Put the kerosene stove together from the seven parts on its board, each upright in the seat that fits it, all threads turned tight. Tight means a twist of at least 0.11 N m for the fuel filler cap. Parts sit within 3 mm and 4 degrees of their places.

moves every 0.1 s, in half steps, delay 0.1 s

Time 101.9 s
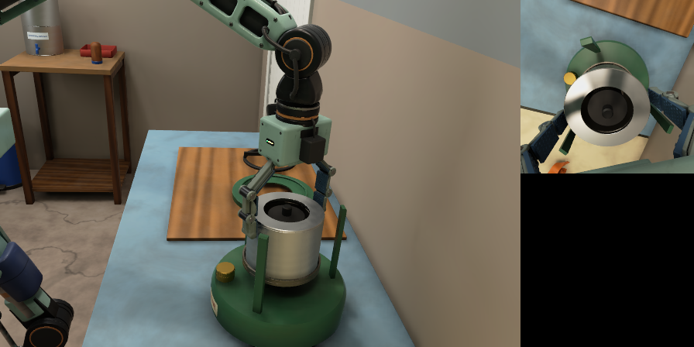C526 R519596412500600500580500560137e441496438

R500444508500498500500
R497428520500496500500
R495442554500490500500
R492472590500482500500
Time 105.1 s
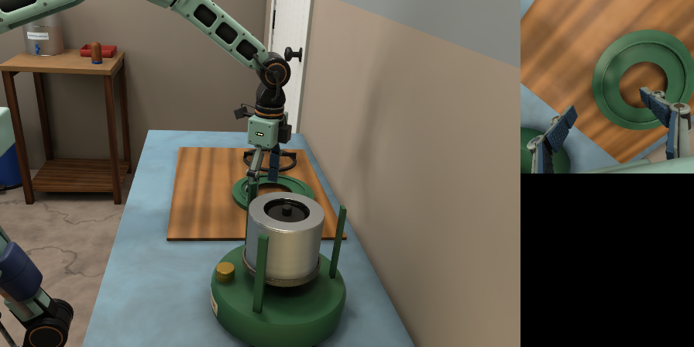C526 R511624488500600500539500592102e439510472

R500536500500500500473
R500526500
hold
hold
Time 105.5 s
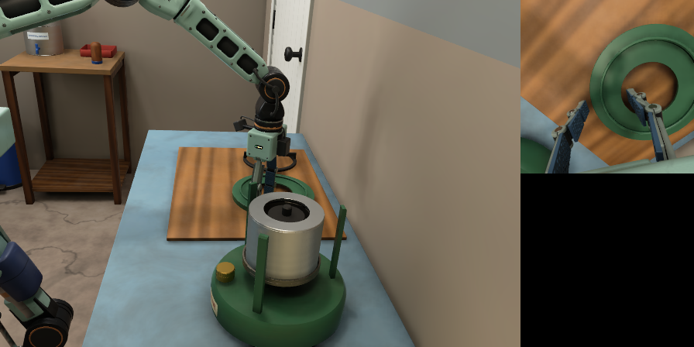C526 R511630488500600500539500592075e440513473

hold
hold
R500500500500500500471
hold
hold
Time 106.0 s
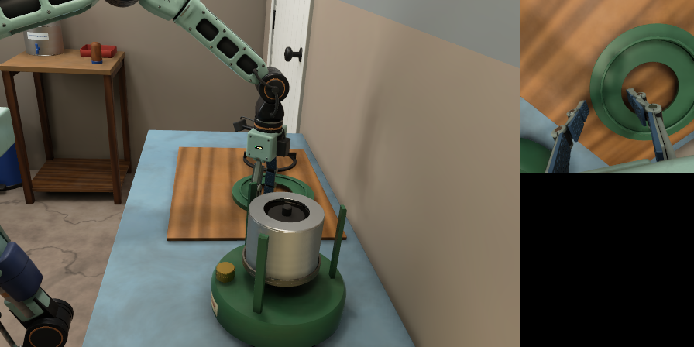C526 R511630488500600500539500592074e440513473

hold
hold
hold
hold
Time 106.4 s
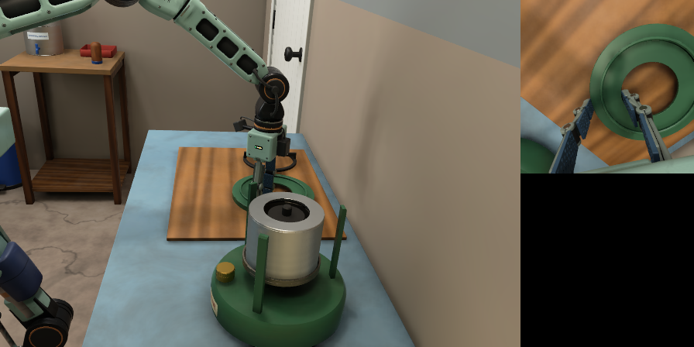C526 R511630488500600500539500592056e440513473

hold
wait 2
R500490500
R500474500
R502444502
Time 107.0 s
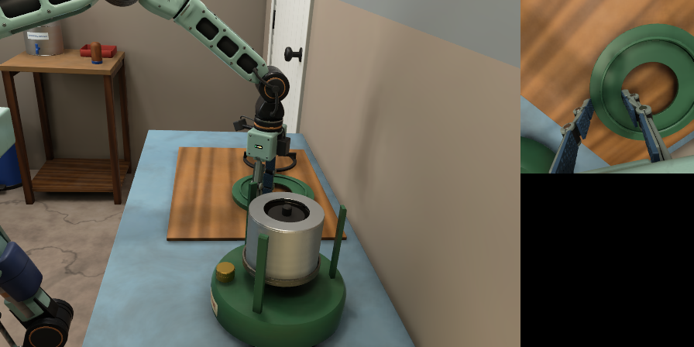C526 R511628488499600499539501592055e439512473

R502420500502500498500
R500402500
R500396500e474450497
R500394498e474454495
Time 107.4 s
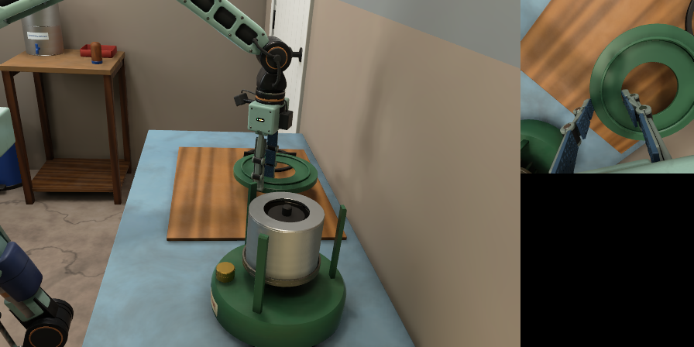C526 R511608488500600500539500592055e434501472

R500396490
R501400470
R501408452
R502426430
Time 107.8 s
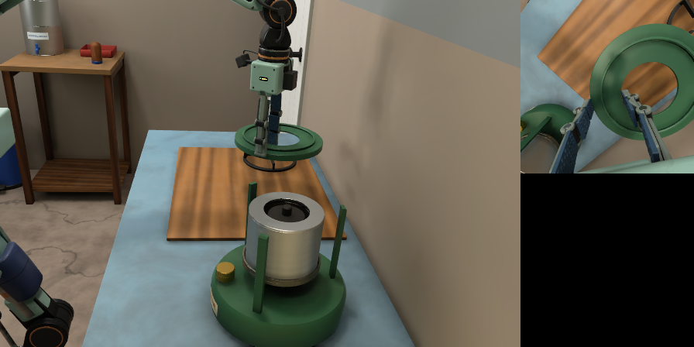C526 R511587482500600500539500592055e429490467

R500444414
R501464402
R499476398
R499486398
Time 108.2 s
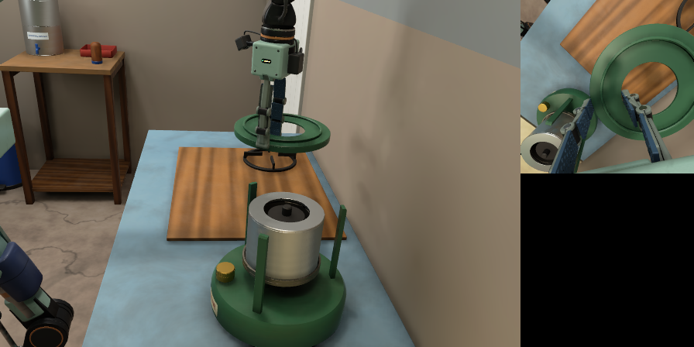C526 R511578462500600500539500592055e428484457

R499490396
R499490394
R499490394500500500500
R499490394
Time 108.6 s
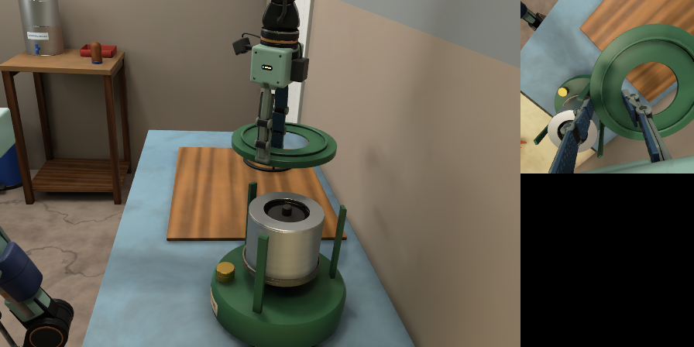C526 R511576442500600500539500592055e428482450

R501492394
R499490396
R499490394
R499490394
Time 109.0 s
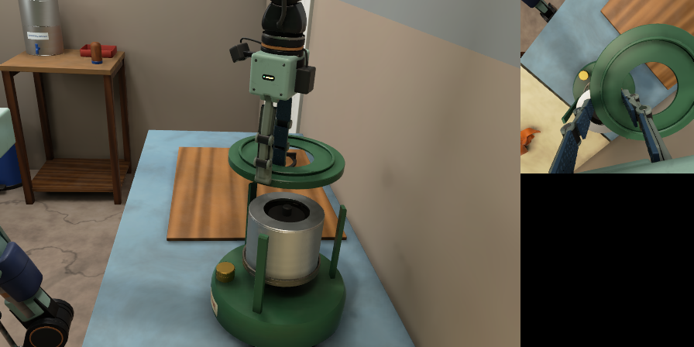C526 R511574416500600500539500592055e430482437

R499494396
R498506410e515518462
R500516428e515518472
R499524460
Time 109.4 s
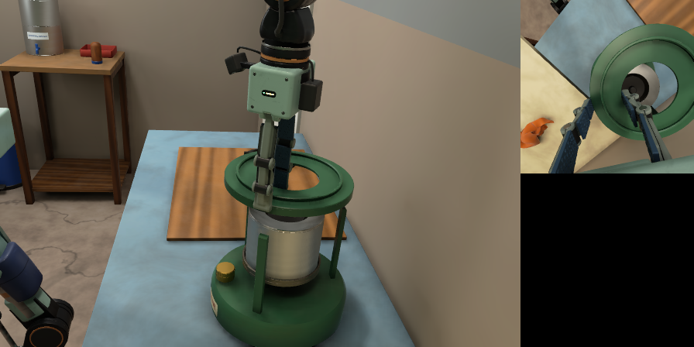C526 R511576396499600501539500592055e433486429

R500522484
R498514500
R500504502
hold
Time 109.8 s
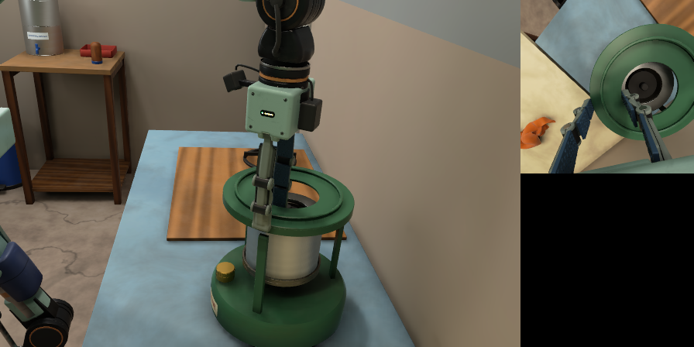C526 R511579394500600500539500592055e434487428

hold
R500508500502500500500
R502516502
R502520500
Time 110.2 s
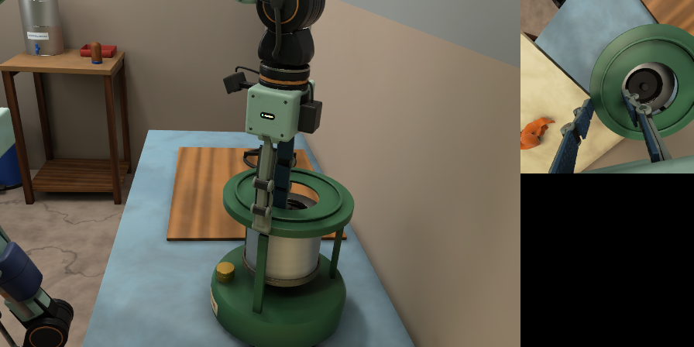C526 R511581394499600500539500592055e434487428

R500516500
R498516502
R500514502
hold
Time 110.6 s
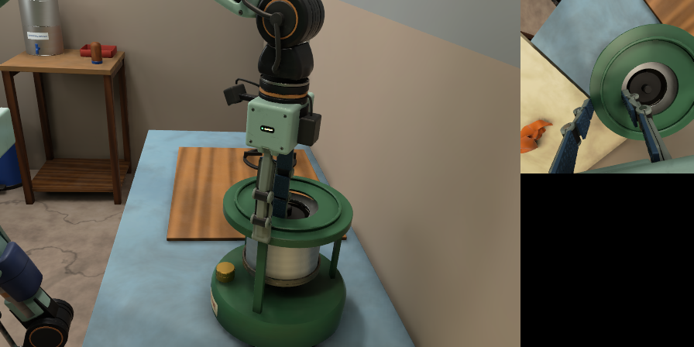C526 R511585394499600500539500592055e435489428

R500502500
hold
hold
R500502500500500500513
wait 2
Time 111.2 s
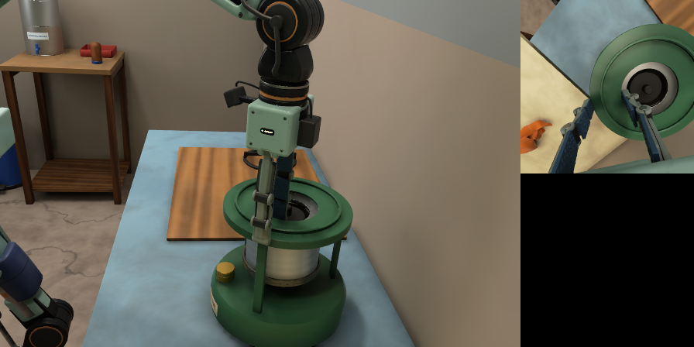C526 R511585394499600500539500592055e436489428

hold
hold
R500500500
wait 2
R500488500500500500504
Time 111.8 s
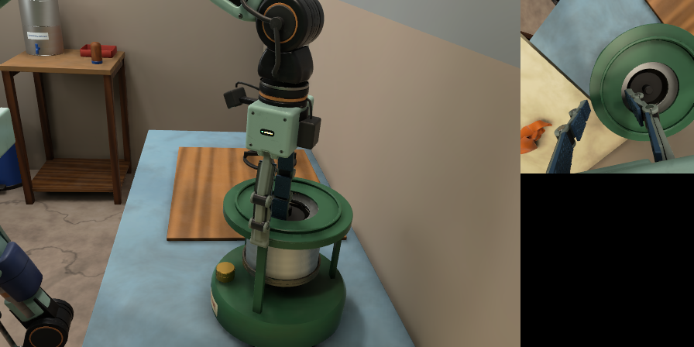C526 R511585394499600500539500592069e436489428

R500470502
R500442506
R502422514500498500500
R503418538498496498500
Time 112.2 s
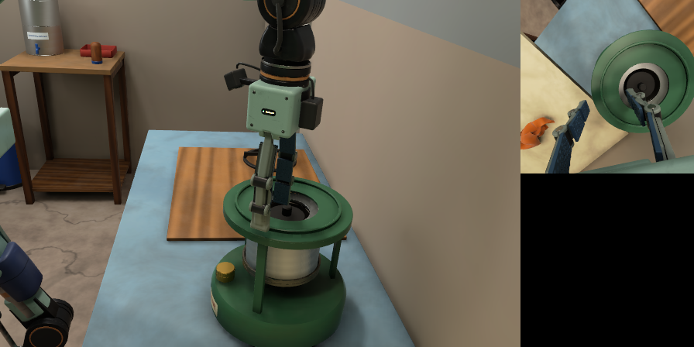C526 R511576395500600500539500592073e434487428

R502434564498494496500
R506464590498492492500
R505498602496490492500
R505522608496490492500
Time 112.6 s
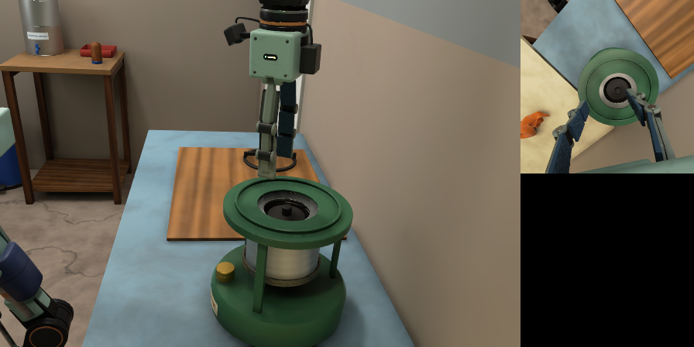C526 R512566413505600498533500594073e426478437

R505530608498490492500
R505534606498490492500
R505534604498490492500
R505534606498488492500
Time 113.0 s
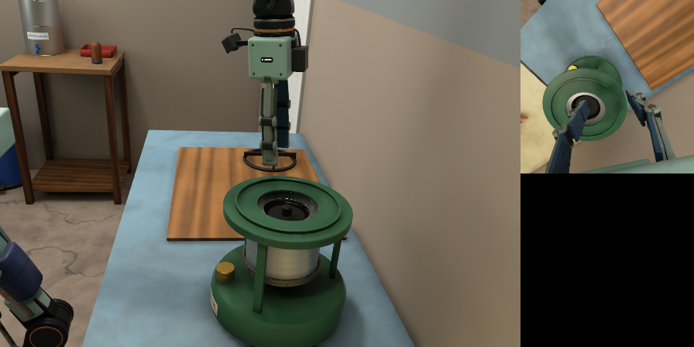C526 R513573436511599497526500597073e423476447

R503534606498488492500
R503534604498490492500
R503534604498490492500
R505534604500490490500
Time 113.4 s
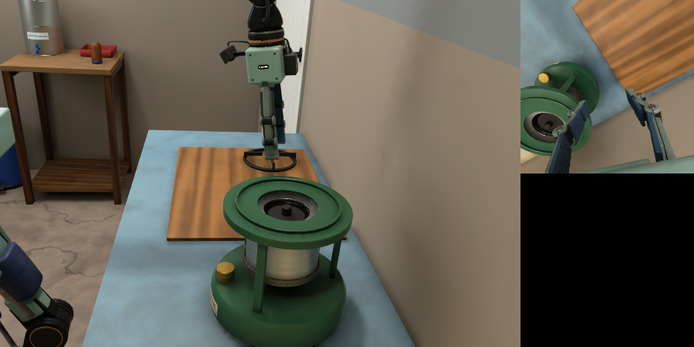C526 R514579457517599496519501598073e422477455

R505534604500490490500
R505534604500490492500e497522554
R505534606500490492500
R503534604498490490500
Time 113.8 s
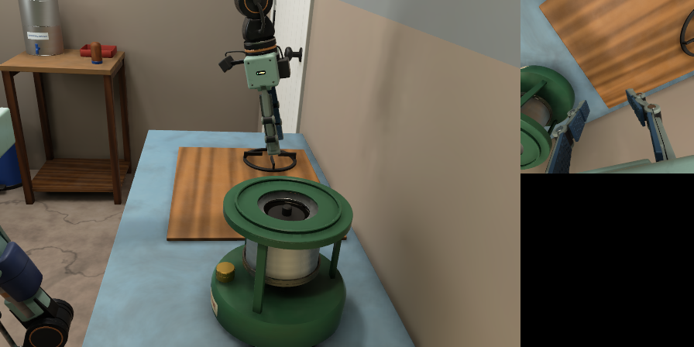C526 R515587479523597497512500599073e421481465

R503532604500490490500
R503534604500490490500
R505536606500490490500
R505534606500490492500
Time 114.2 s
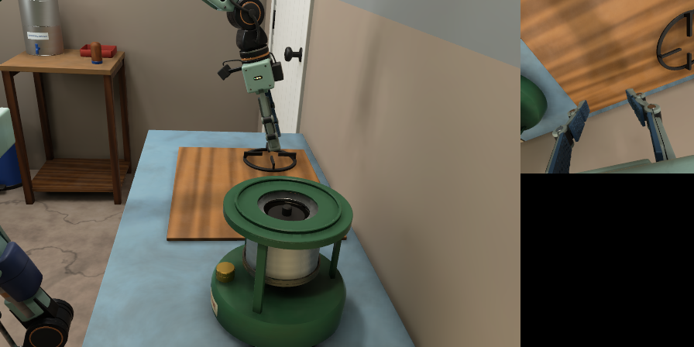C526 R516595505531595498504500600073e421490480

R505534604502488492500
R505534604502488490500
R503534602502490490500
R503534604502490490500
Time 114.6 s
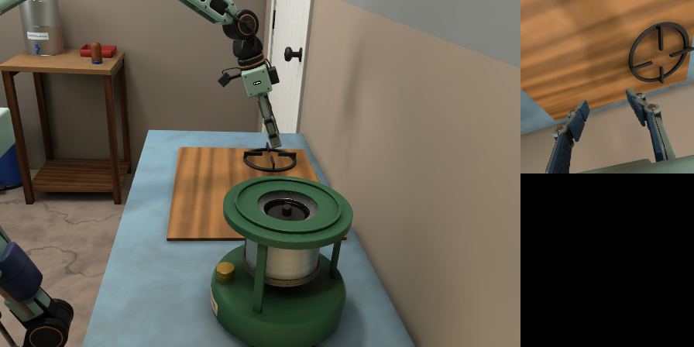C526 R517602525536593501496500600073e421498488

R505536600502490490500
R504544586502492492500
R502550562500494494500
R503546534
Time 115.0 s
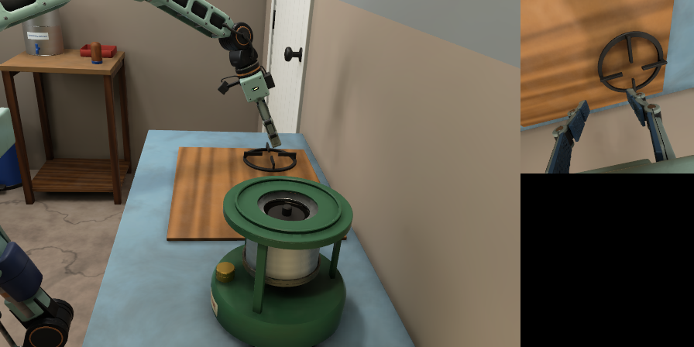C526 R517612547541591504490500599073e421516499

R502534512502498498500
R502518500
hold
hold
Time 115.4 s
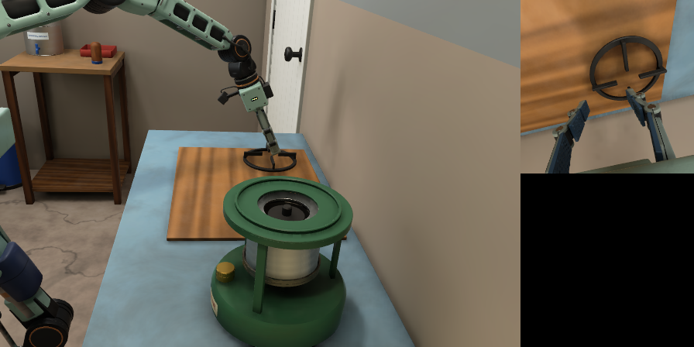C526 R518617548542591505489500599073e422520499

hold
R500510498
R500524498
R500540500
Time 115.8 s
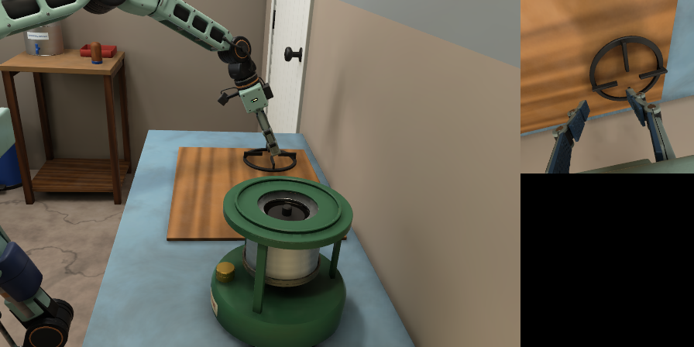C526 R518619548542591505489500599073e422521499

R502548500
R500544500
R500530500
R500514500
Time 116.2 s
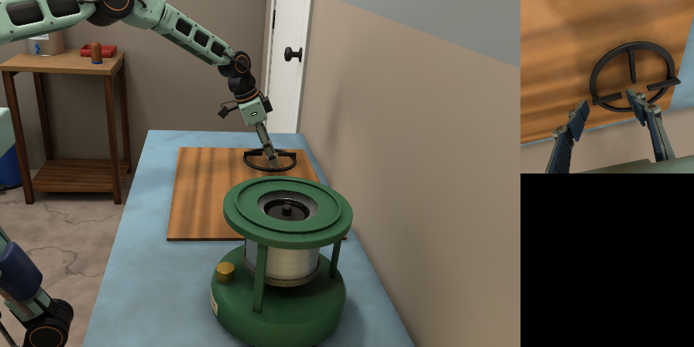C526 R518628548542591505489500599073e424527500

hold
hold
hold
R500500500500500500471
hold
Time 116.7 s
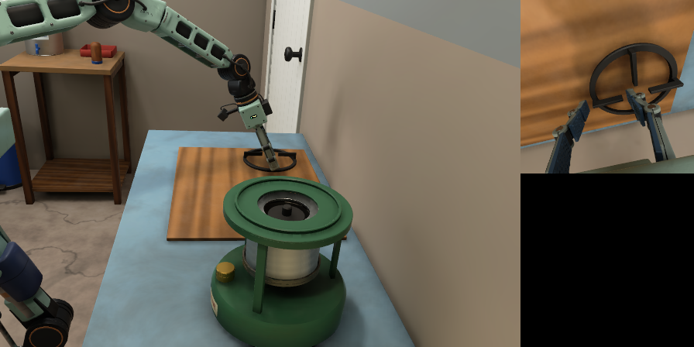C526 R518628548542591505489500599072e424527500

hold
hold
hold
hold
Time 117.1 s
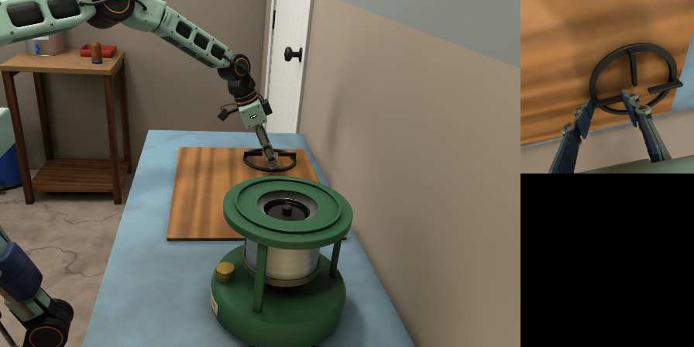C526 R518628548542591505489500599054e424527500

hold
hold
R500488500
R500470500
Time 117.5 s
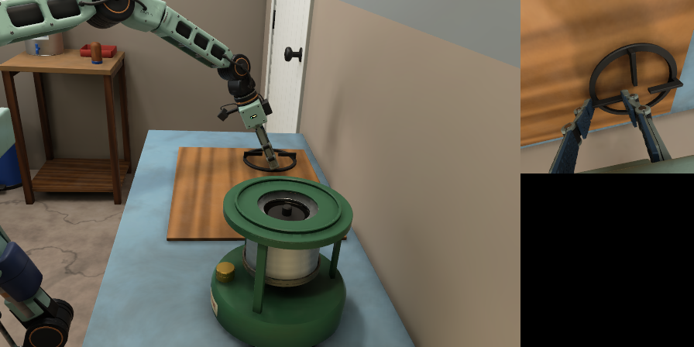C526 R518628548542591505489500599054e424527500

R502438496
R500416486
R499406464
R500412440
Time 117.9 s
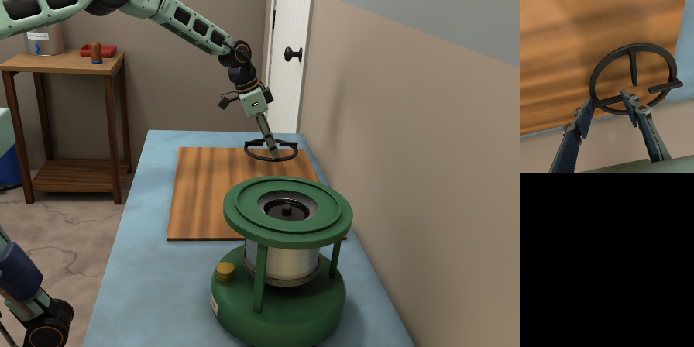C526 R518615546542591505489500599054e421514497

R500430416
R501448402
R501460398
R501462396
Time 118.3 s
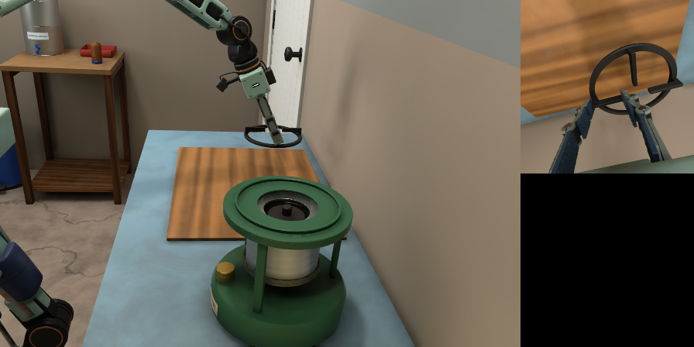C526 R518601527542590505489500599054e419495487

R501462394
R501460396500500500500
R501460394
R499462394
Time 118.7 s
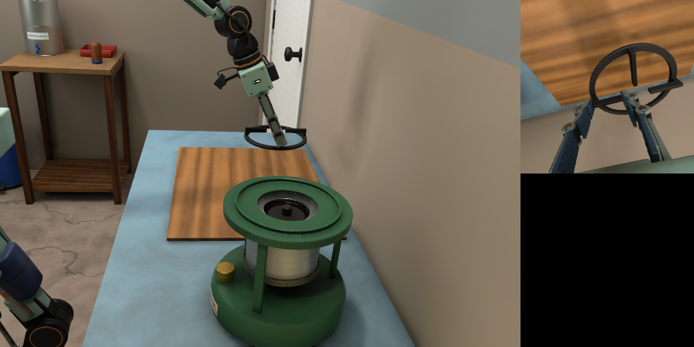C526 R518593504542590505488500599054e418483474

R501462394
R501462396
R501462396e490468442
R501462396
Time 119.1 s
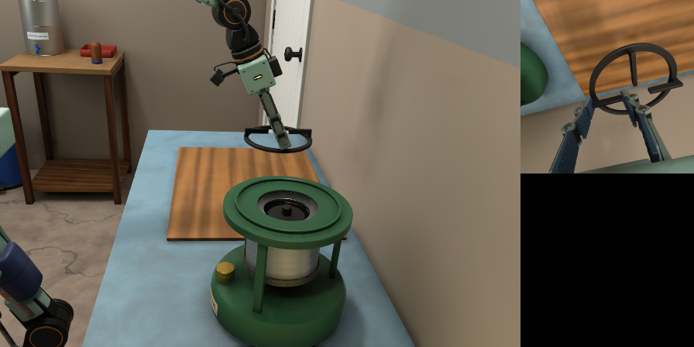C526 R518585481542590505488500599054e417474460

R501462396
R501460394500500500500
R499462392
R499462396
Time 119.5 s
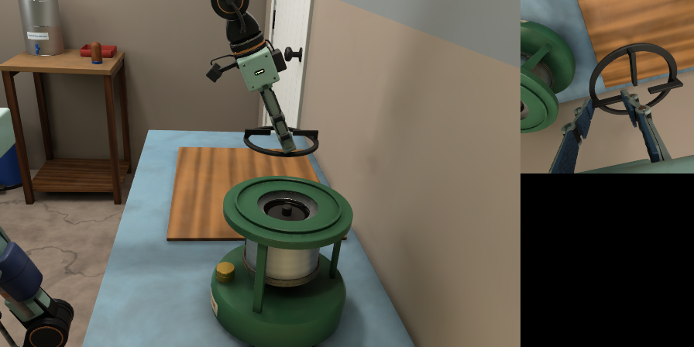C526 R518578461542591505488500599054e415470450

R501462394
R501462394
R501464394
R501462396500500500500
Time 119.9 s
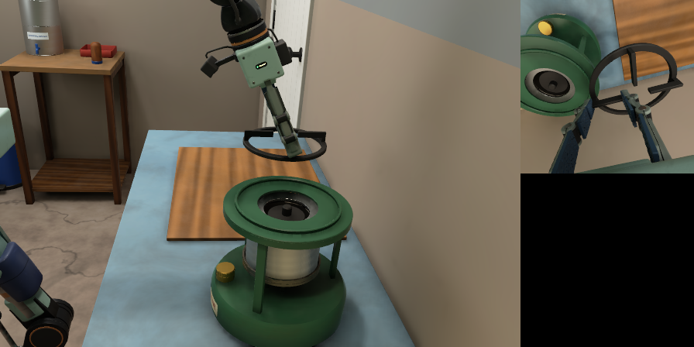C526 R518570438542591505488500599054e412467438

R501462396
R499466394
R499482396
R501504404
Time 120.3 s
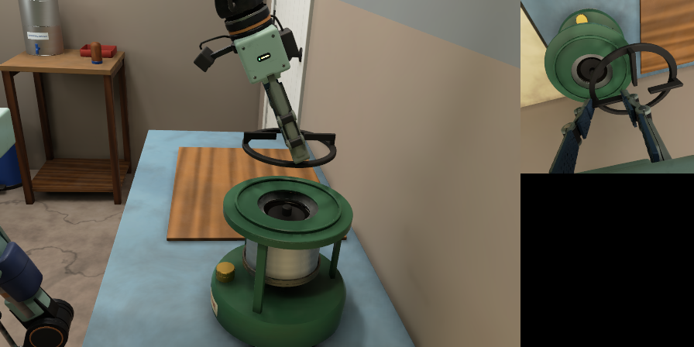C526 R519562412542591505488500599054e411467426

R500536432
R499558458
R498556482500500500500
R500536496
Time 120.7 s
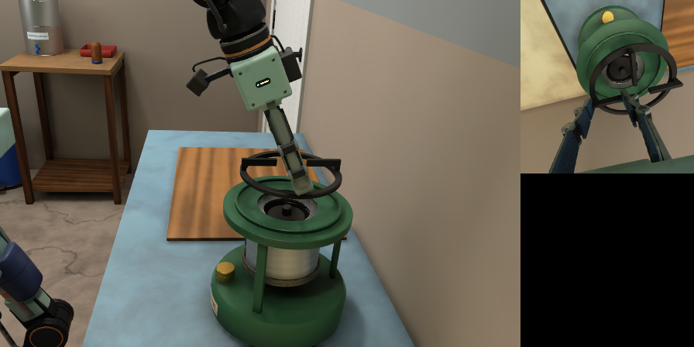C526 R519571399542591505488500599054e415470420

R500516500
hold
hold
hold
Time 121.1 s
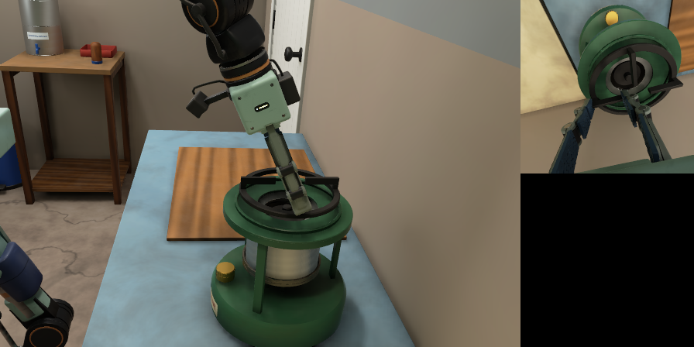C526 R519575399542591505488500599054e416471419

R498506502
R498516504502500500500
R500520502
R500518500
R498514500
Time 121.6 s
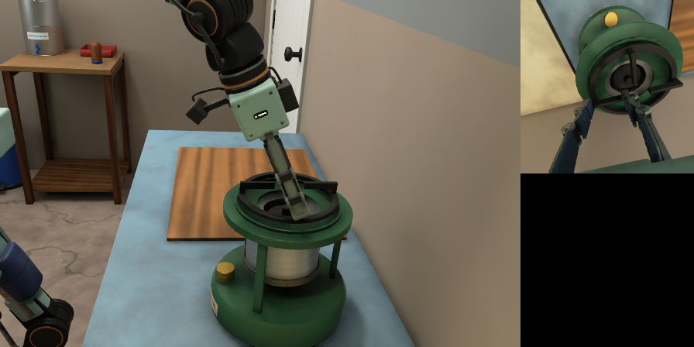C526 R519578399542591506488500599054e417472418

R498512500
hold
R500502500
hold
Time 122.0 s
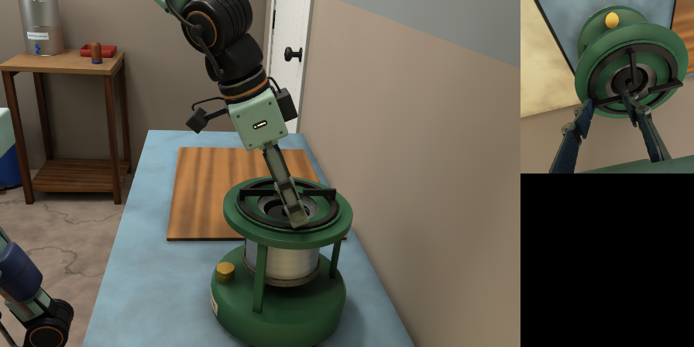C526 R519580399542591506487500599054e418473418

hold
R500502500500500500512
hold
hold
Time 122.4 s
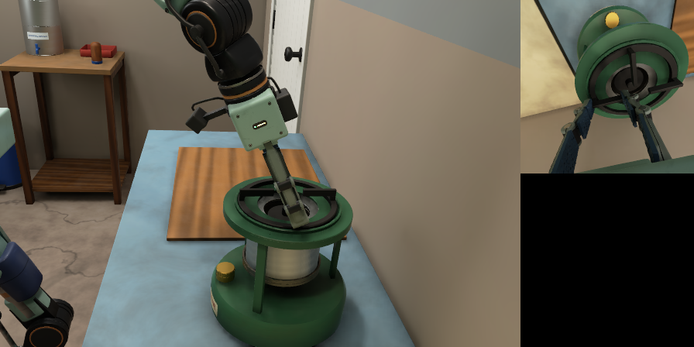C526 R519580399542591506487500599062e418473418

hold
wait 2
R500490500
R498476500
R498454500
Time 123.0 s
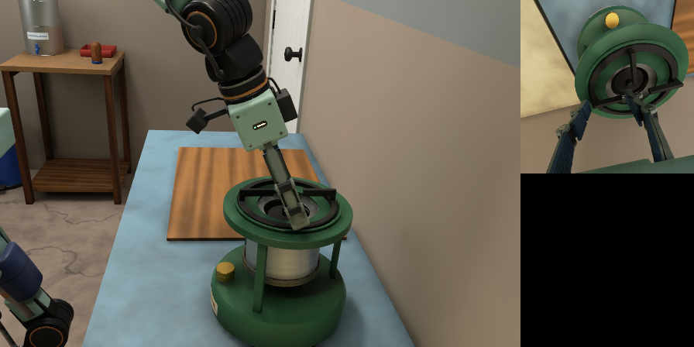C526 R519580399542591506487499599066e418473418

R492438502
R472430507
R448434513
R436450514
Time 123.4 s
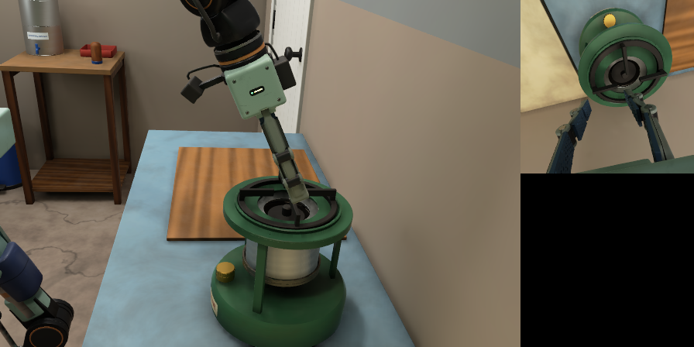C526 R514566400542591506488500599066e407465422

R438468514
R454484509
R472492505
R488498504
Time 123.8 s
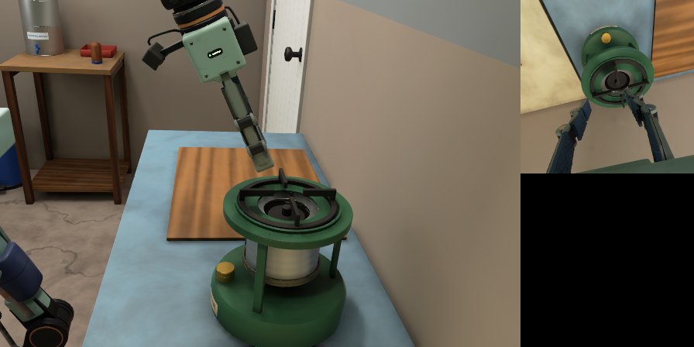C526 R502560402542590506488500599066e397460424

R496500502
hold
hold
hold
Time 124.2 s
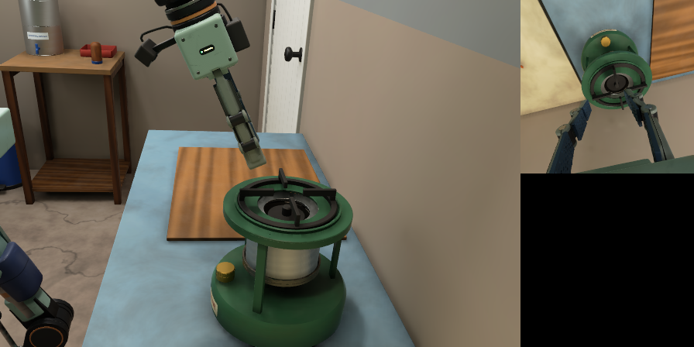C526 R501559403542591506488499599066e397460424

hold
hold
hold
hold
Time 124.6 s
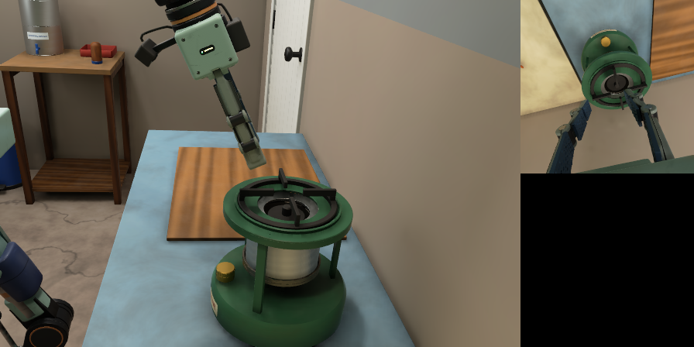C526 R501559403542591506488499599066e397460424

hold
hold
hold
hold
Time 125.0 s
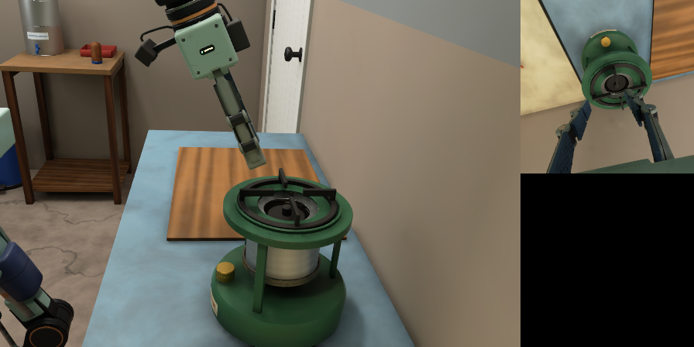C526 R501559403542591506488499599066e397460424

done
